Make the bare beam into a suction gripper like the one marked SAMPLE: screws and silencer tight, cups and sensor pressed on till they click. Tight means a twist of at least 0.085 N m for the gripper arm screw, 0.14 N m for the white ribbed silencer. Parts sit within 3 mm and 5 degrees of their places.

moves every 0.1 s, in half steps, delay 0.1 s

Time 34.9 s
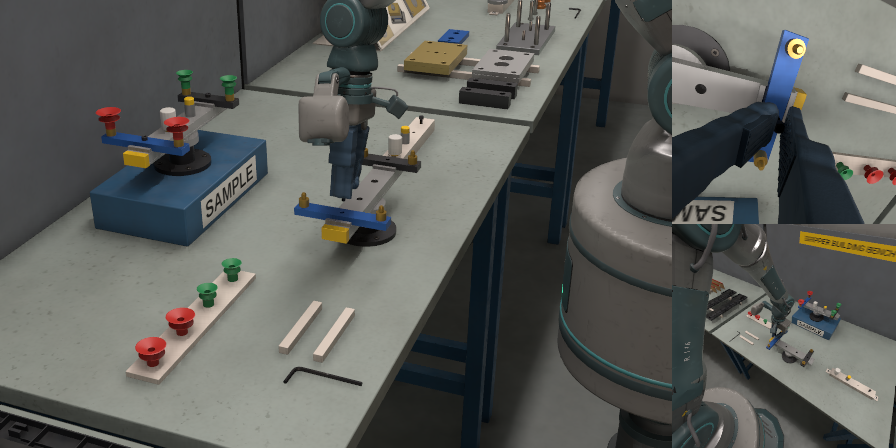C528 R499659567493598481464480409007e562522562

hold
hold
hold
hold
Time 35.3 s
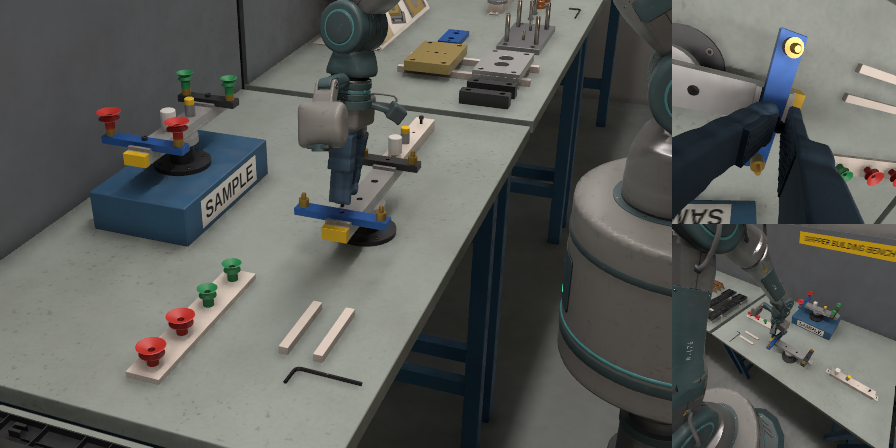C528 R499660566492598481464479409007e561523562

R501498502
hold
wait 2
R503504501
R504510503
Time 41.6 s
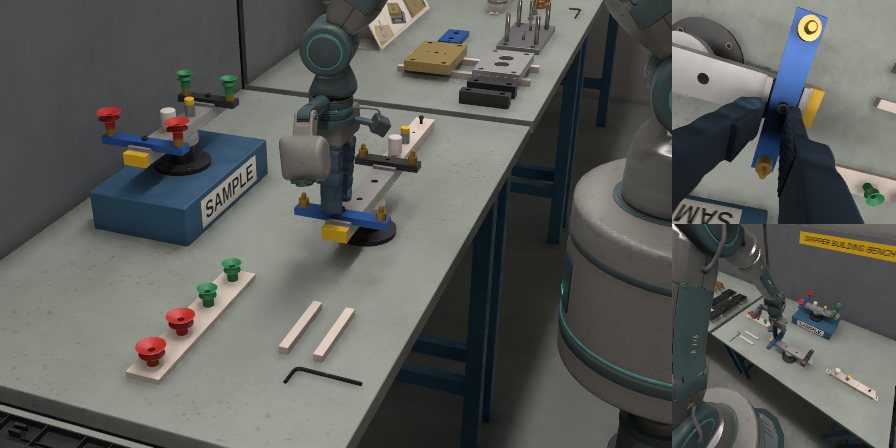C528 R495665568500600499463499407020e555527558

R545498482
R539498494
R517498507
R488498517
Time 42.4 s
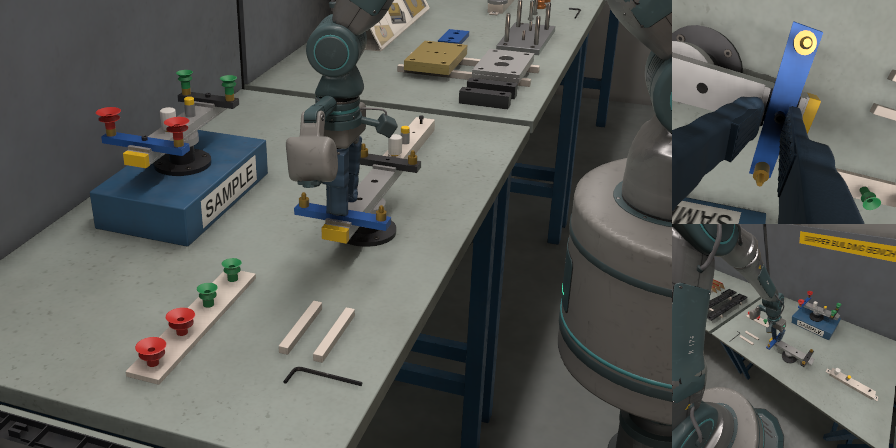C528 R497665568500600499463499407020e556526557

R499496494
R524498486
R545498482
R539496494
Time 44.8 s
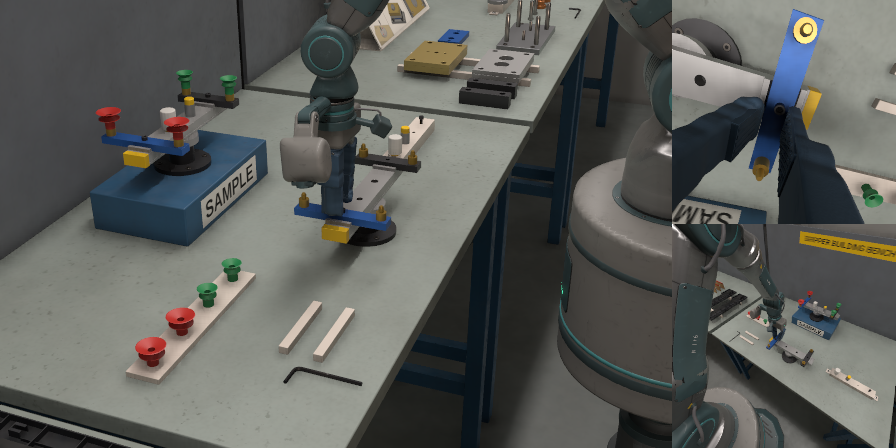C528 R497665567500600500463500407020e556526557

R517498507
R488498517
R470498521
R468498520
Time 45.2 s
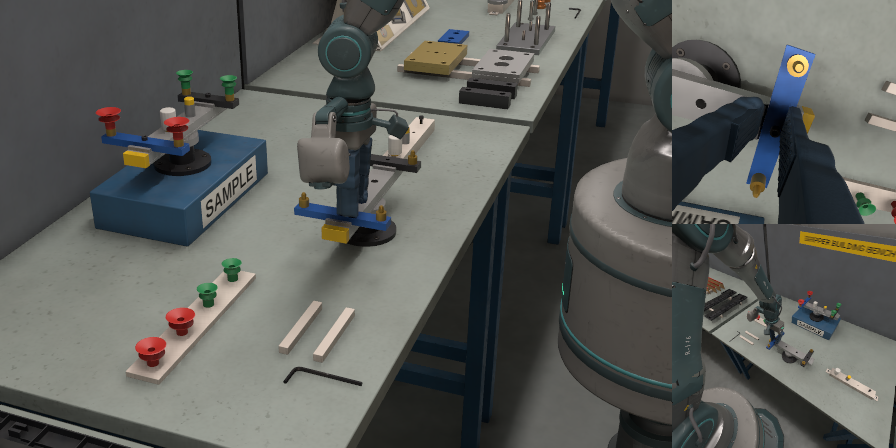C528 R501665566500600499463499407020e558525557

R476500514
R488498503
R497498495
R523498484
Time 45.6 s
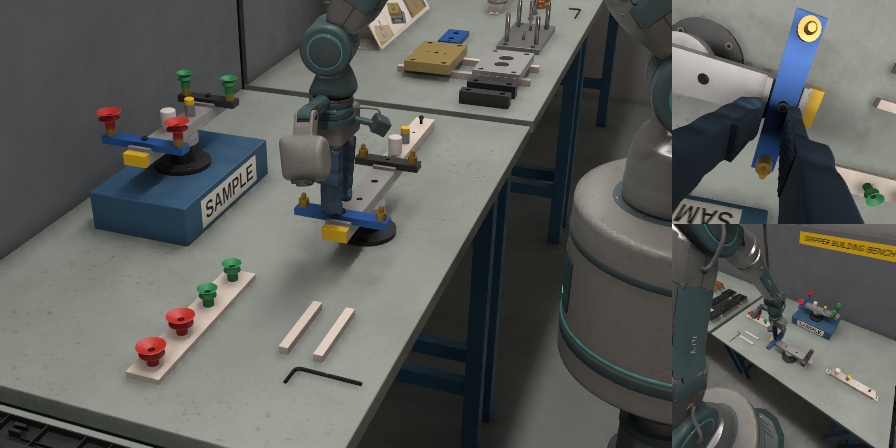C528 R496665568500600499463499407020e555527558

R545498482
R537496489
hold
R502498499
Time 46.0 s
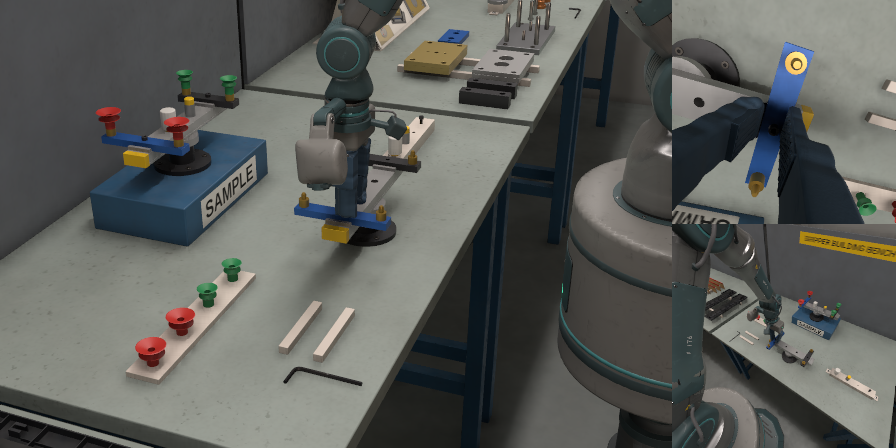C528 R502665566500600500463500407020e558524556

hold
R503498501
R504498509500496500500
R505498515500494500500
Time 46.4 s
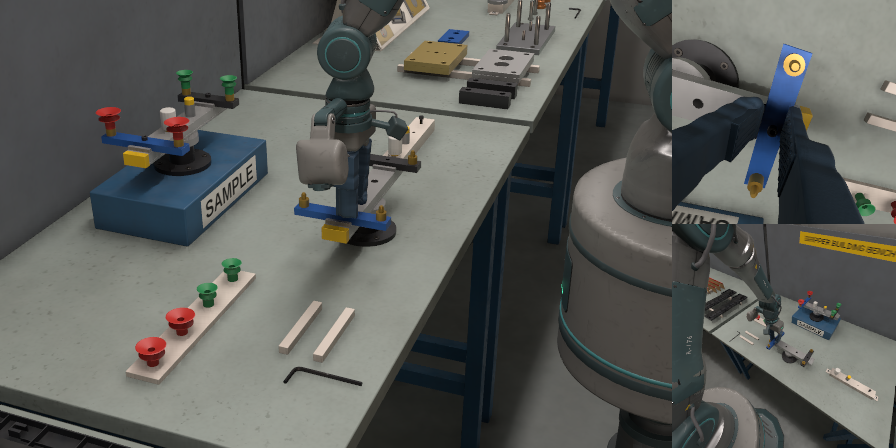C528 R501665565500600500463500407020e558524556

R506498517500498500500
R503498521502506499500
R498498523502514499500
R492498524503518501500
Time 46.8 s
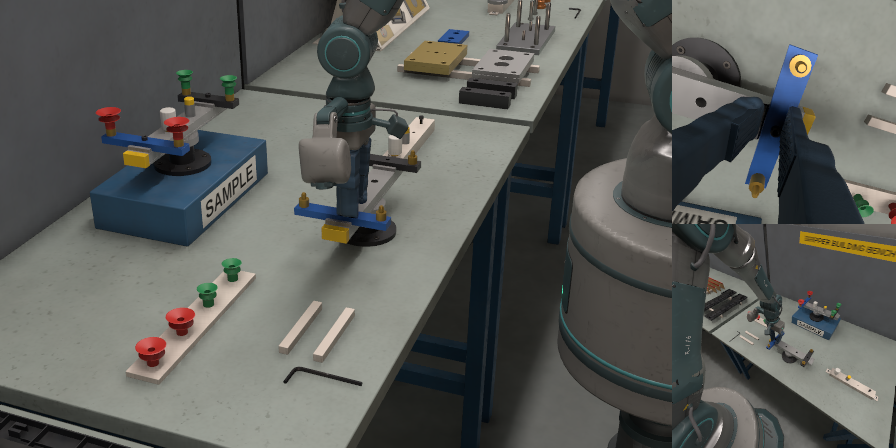C528 R502665566500600499464499407020e558524557

R488498526503524501500
R487498529503530501500
R494498528504532500500
R498498528505530502500
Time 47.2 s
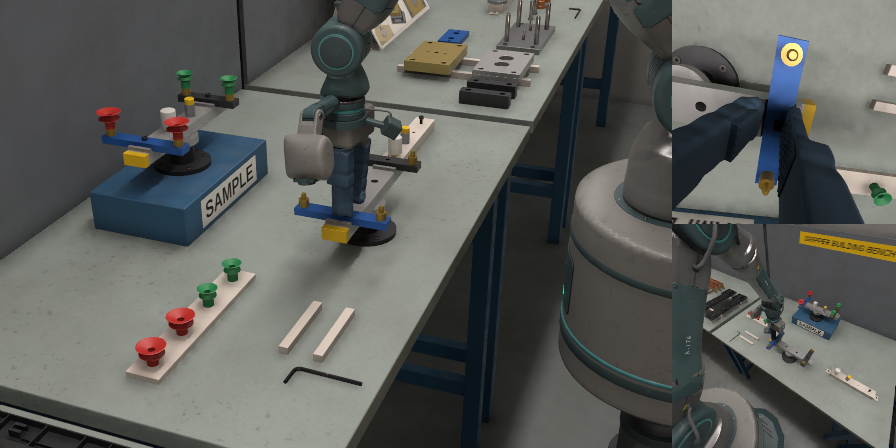C528 R500665567501600498450498413020e557525558

R500498527505530502500
R501498529504530500500
R503498530504530500500
R505498529506530499500
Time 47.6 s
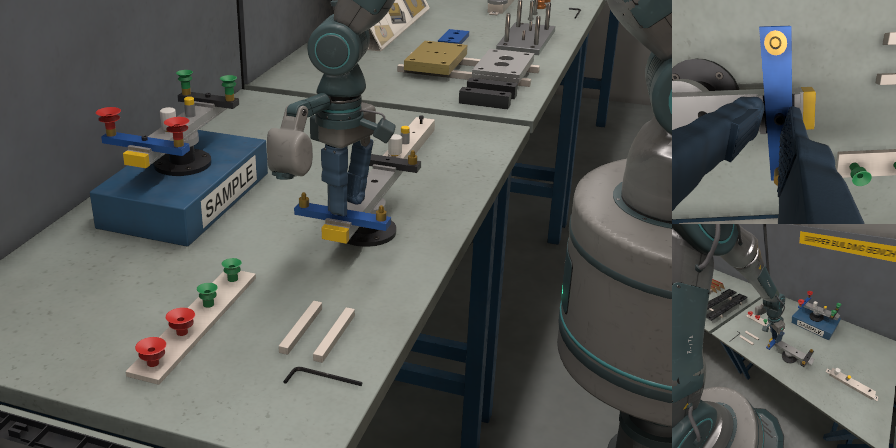C528 R498665568500600497433498426020e556526559

R511498526505532497500
R514500524505536497500
R518500523505538497500
R520500517505534497500
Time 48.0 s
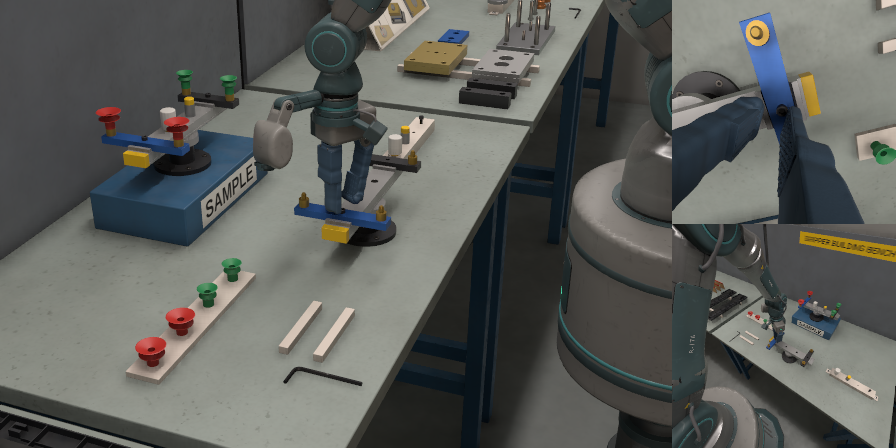C528 R497665570499600498417498444020e556526559

R517500507503520496500
R511500499503506496500
R506500490
R501500484
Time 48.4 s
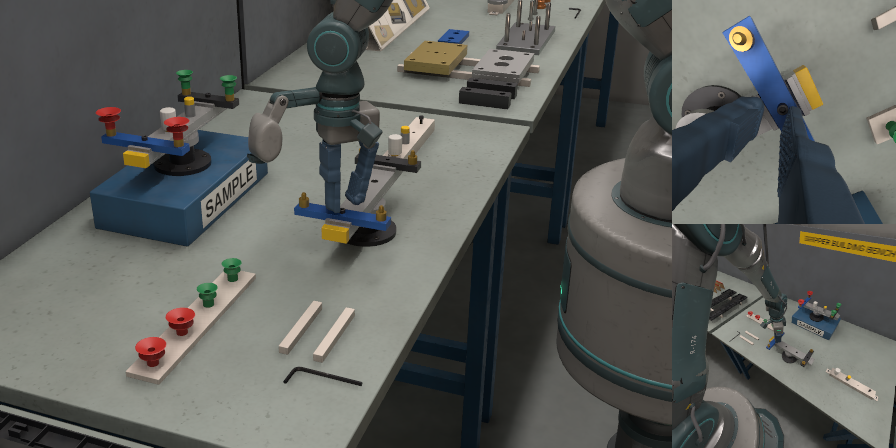C528 R497665570498600498409498460020e557525559

R502500486
R499498494
hold
hold
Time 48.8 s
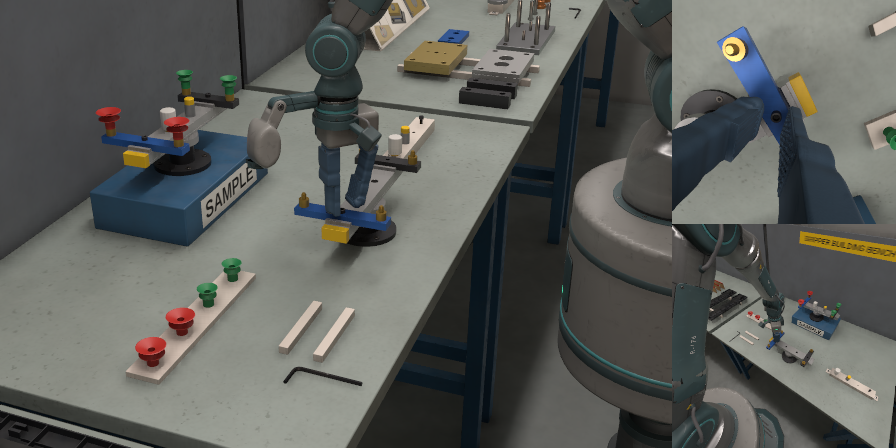C528 R497665568500600500409500459020e556526557

R505478511500498500500
R511458526501494502500
R523454560499488503500
R535466594497482504500
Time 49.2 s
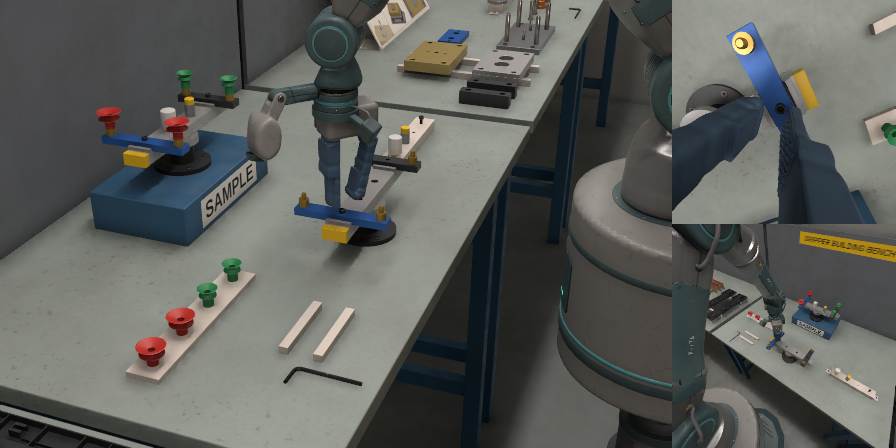C528 R497661570499600500410499457020e559524558

R539476617497480504500
R540484623497478504500
R540490623497478504500
R542494622500478504500
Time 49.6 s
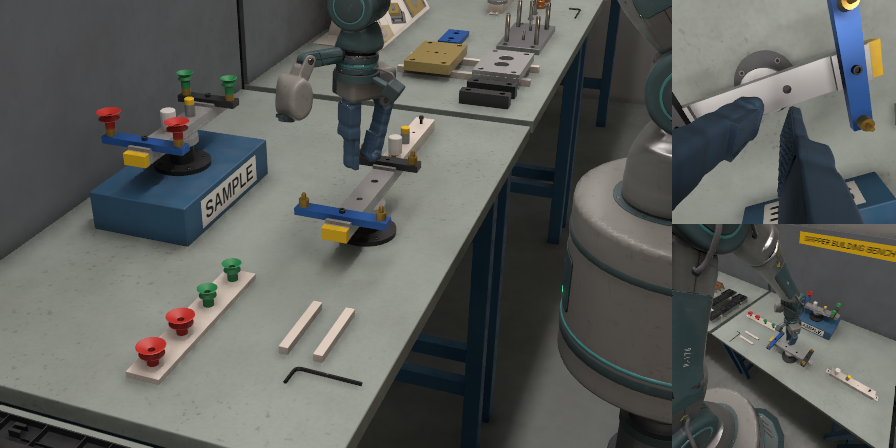C528 R505656592497600497417496444020e566521568

R542496622500478504500
R542498622499478503500
R542502622499478503500
R542506622499478503500
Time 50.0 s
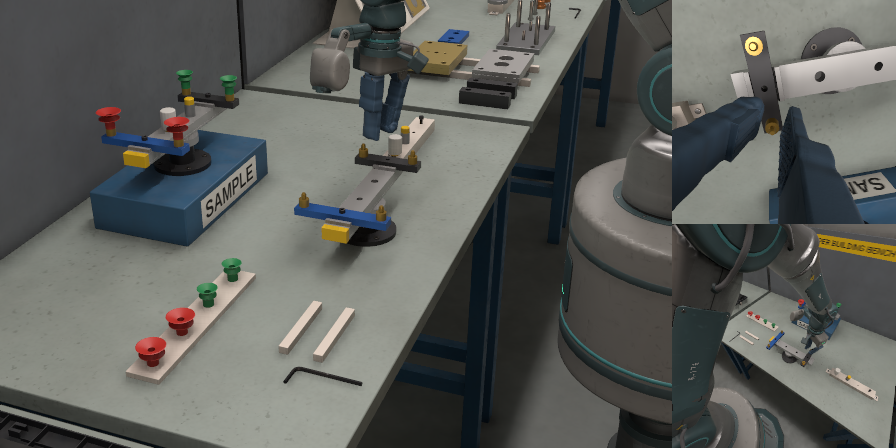C528 R514655618494600494428491431020e571523581

R544508621498478501500
R542510622498478501500
R541512620499478503500
R542514618497478504500
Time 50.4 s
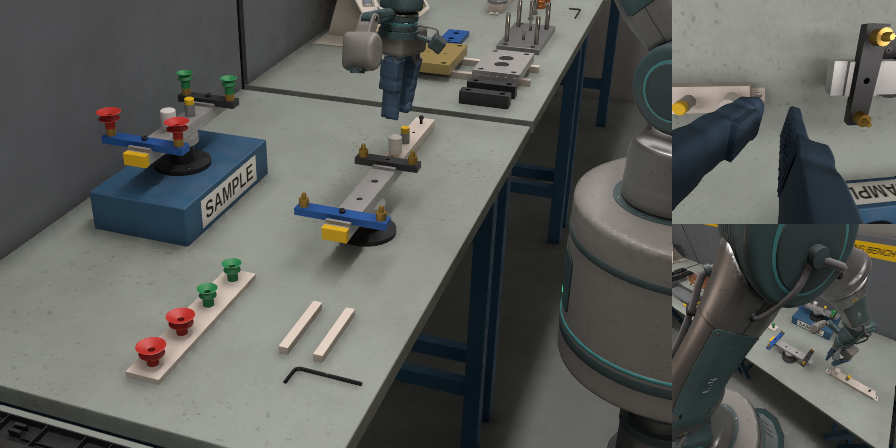C528 R522657645493599490440488421020e573530597

R542518618496478502500
R540522618498478501500
R540530614498478501500
R538536606498480501500
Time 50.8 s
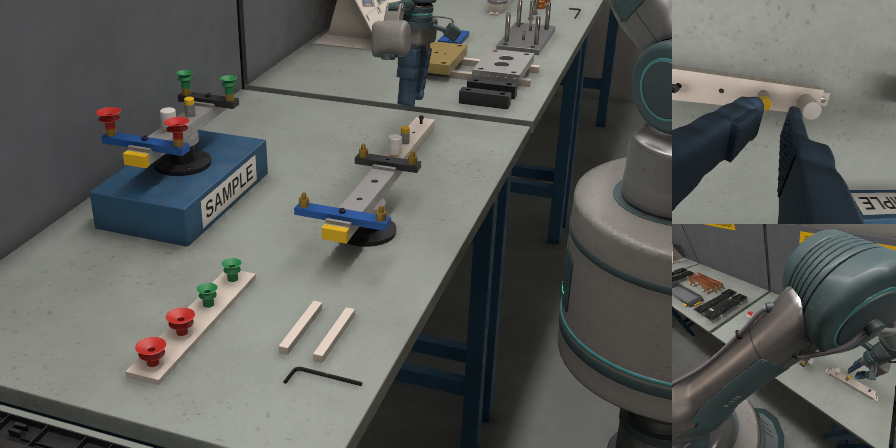C528 R531661671493599485455484412020e576542613

R532542589501488502500
R524544568
R514540542
R506536522
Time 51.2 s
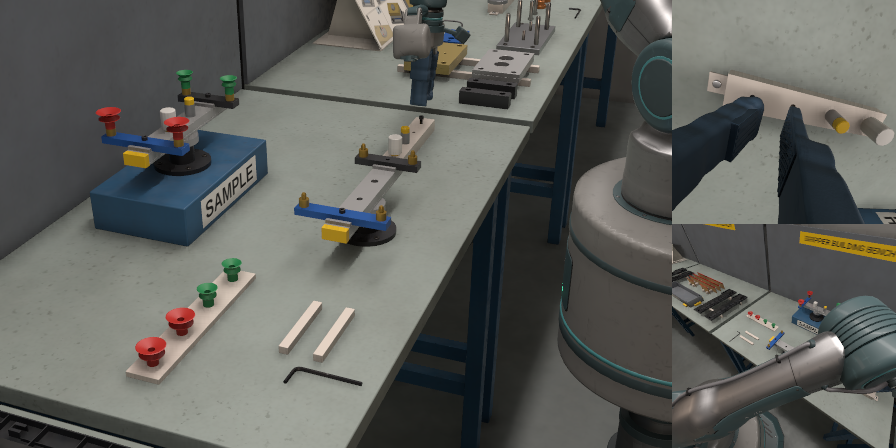C528 R538670690493598483464482409020e578558627

R504520507
hold
R501496497
hold
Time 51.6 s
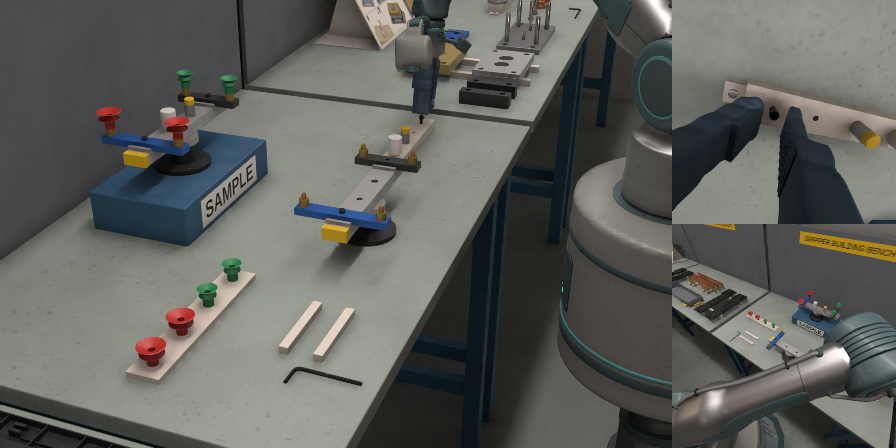C528 R539675694493598484464482409020e578563629

hold
R501498497
R500498496
hold
R500496496
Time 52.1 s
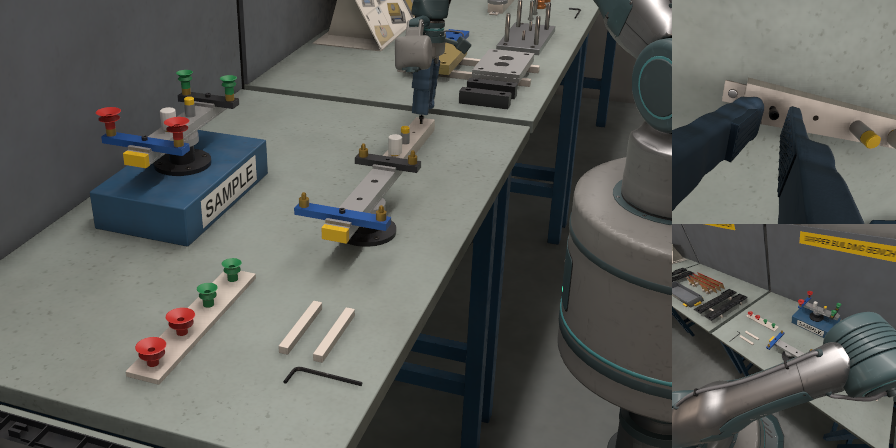C528 R539676694493598484464483409020e578563629

hold
hold
hold
R501512497
R501526497
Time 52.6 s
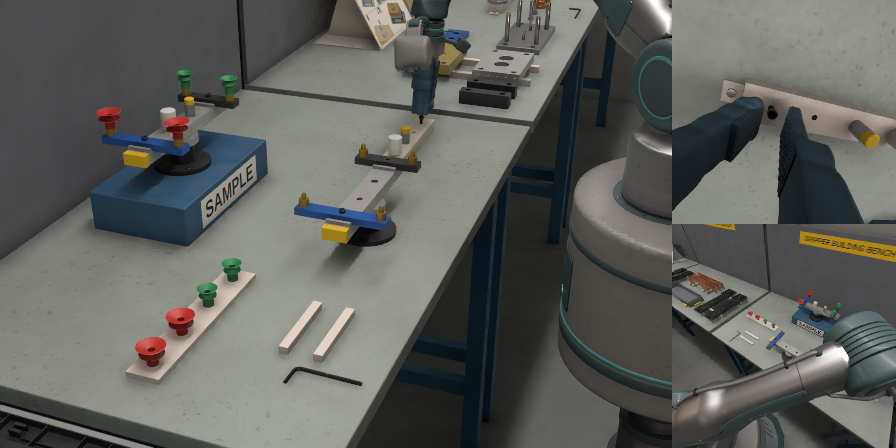C528 R539675693493598484464483409020e577563629

R501528497
R501518497500500500495
R502508499
R503500501
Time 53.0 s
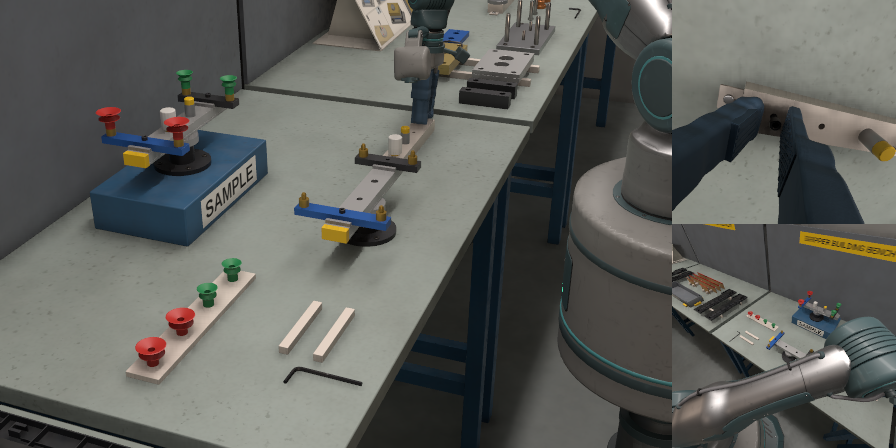C528 R539681693493598484464482409020e577566631

R503496501
hold
R502496499500500500485
hold
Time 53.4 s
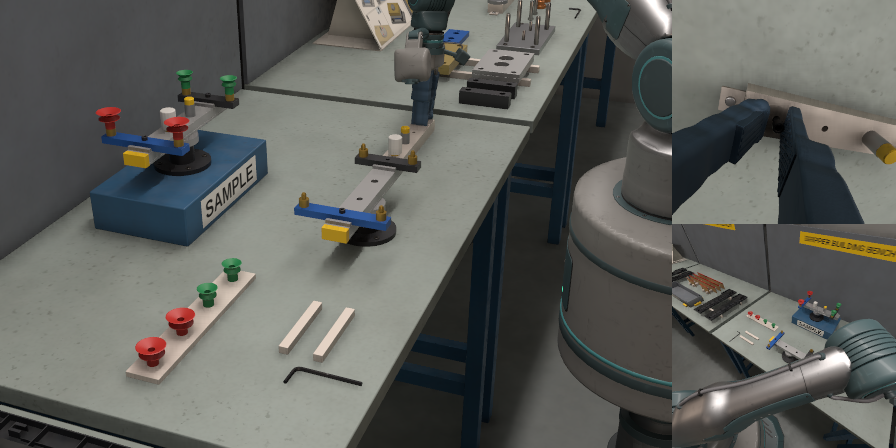C528 R539681694493598484464482409015e577567631

R501498497
hold
R501496497
R501486497
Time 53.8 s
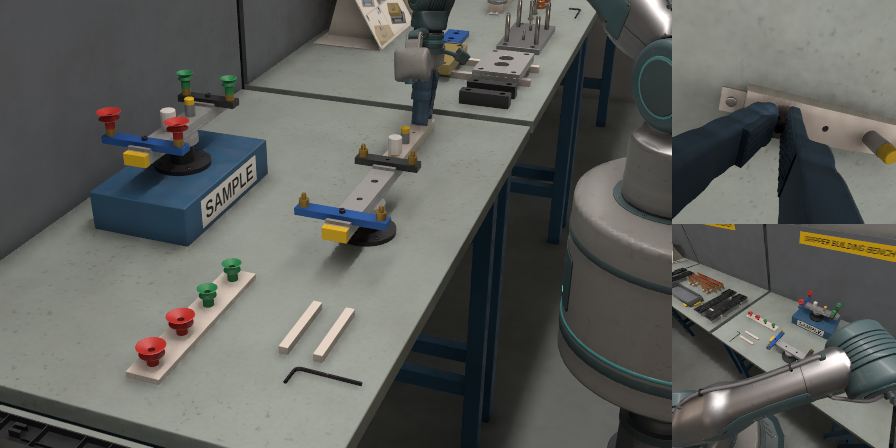C528 R539681694494598483463482409008e577567631

R501476497
R501470497
R503472496
R503482496
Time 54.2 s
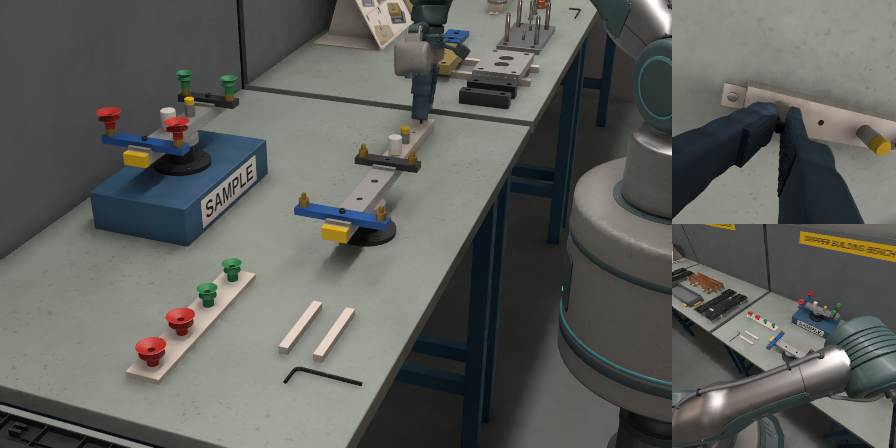C528 R539678694493598484463482409008e577565630

hold
hold
R497478484
R491458464
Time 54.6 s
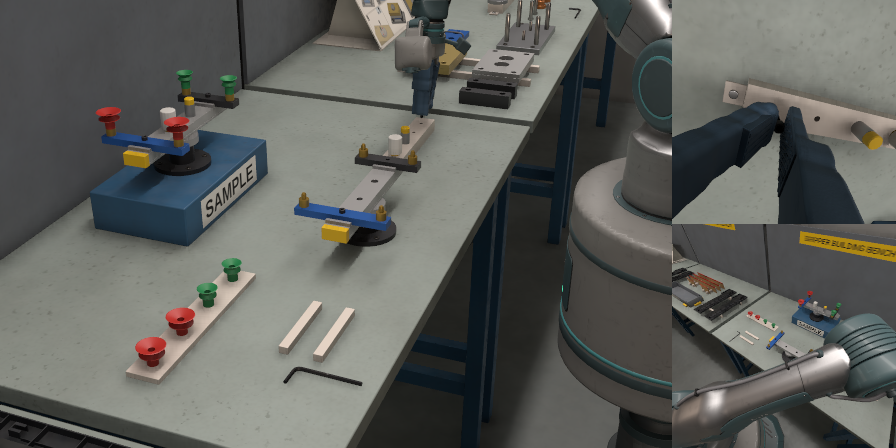C528 R539676694494598483463482409008e578564630

R484444432500500500500
R478446404
R471450387498500501500
R470458379
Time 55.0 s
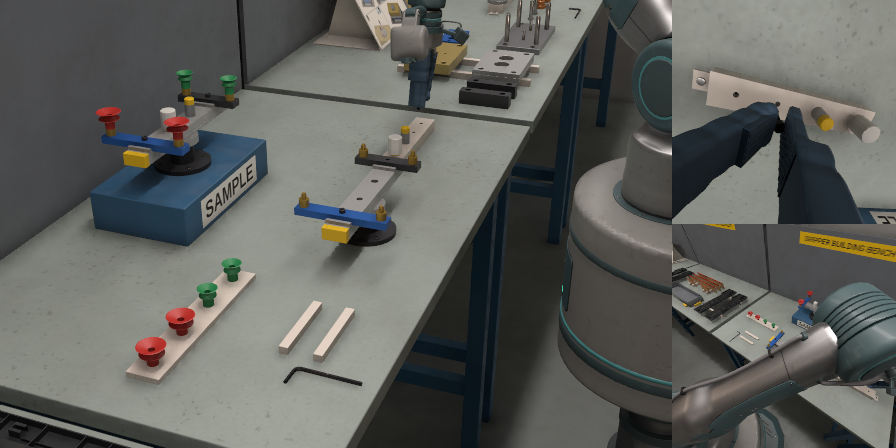C528 R536667681493599484463483409008e577550621

R469464377496500500500
R468468375
R467474374496500500500
R469478373496498502500
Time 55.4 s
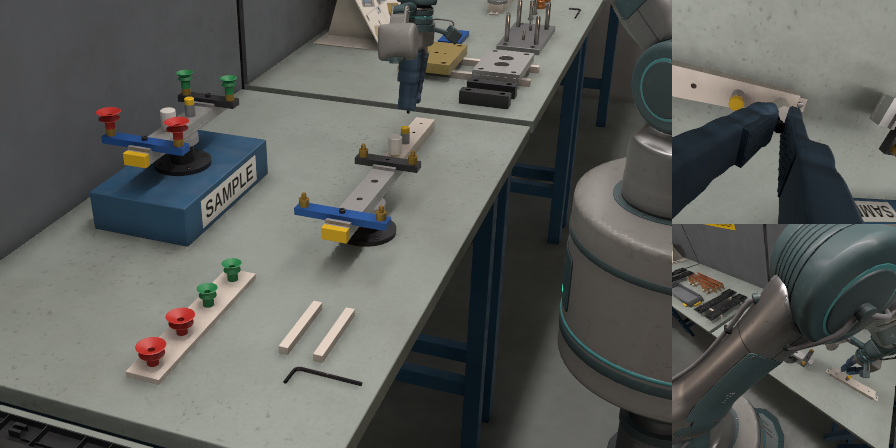C528 R529659656493598483463482409008e575535606

R470484375496498502500
R470490379496500502500
R474500392
R478508410
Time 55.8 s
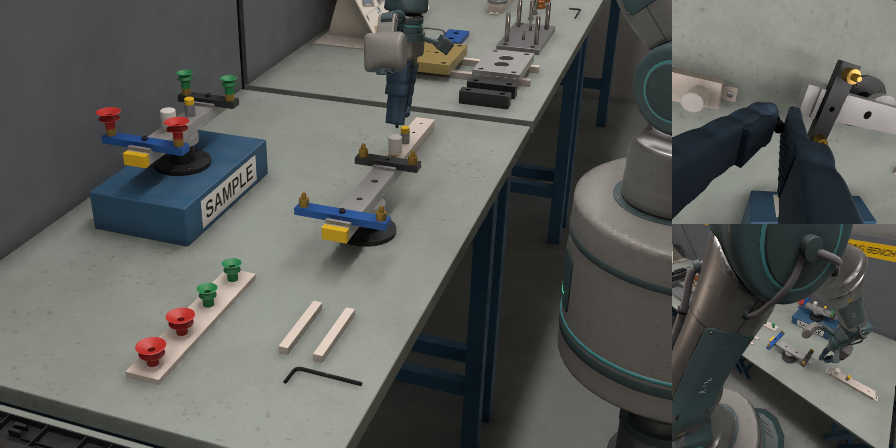C528 R522656630493598482464481409008e574526591

R484518436
R490522462
R496514482
R499504494498500501500
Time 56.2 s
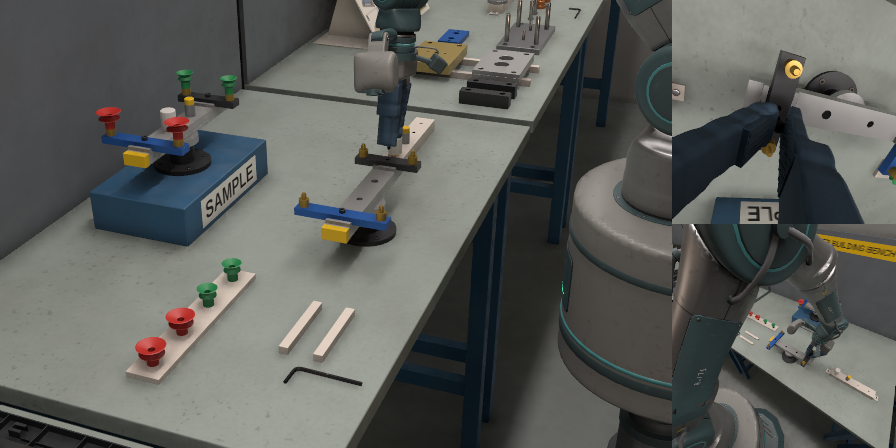C528 R518660616493598481464480409007e571525586

hold
hold
R503504496
R503510496
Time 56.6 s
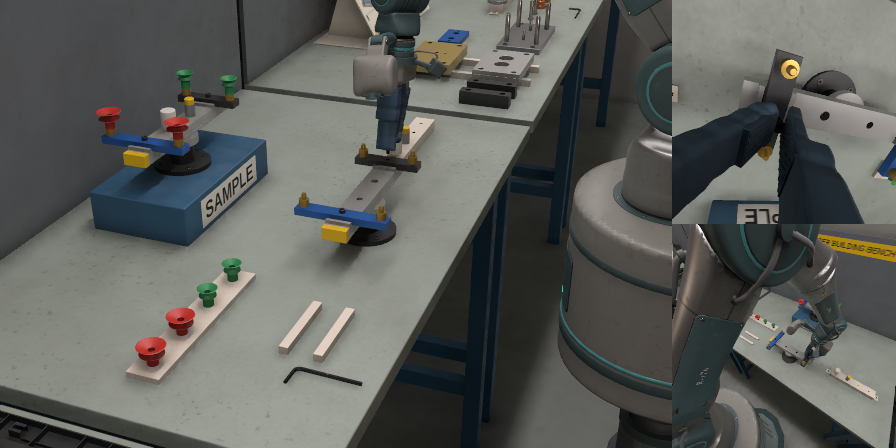C528 R518660615492598480464479409007e570526586

R503514496
R501514497
R501512497
R501510497
